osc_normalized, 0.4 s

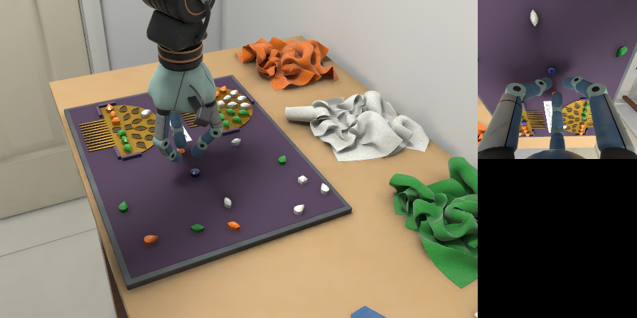R 480 186 859, 0 1 -100, -84 54 0, 20, tips 0 -18 147, 16 9 147, -16 9 147. Base. Camera 278 -388 1335, 36 69 -63, 90 -43 3

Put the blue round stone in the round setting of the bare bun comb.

[0.049, -0.096, -0.008, 0.000, 0.007, 0.035, 0.71, 0.000, 0.000, 0.000, 0.000, 0.000, 0.000, 0.000, 0.000, 0.000, 0.000, 0.000, 0.000]
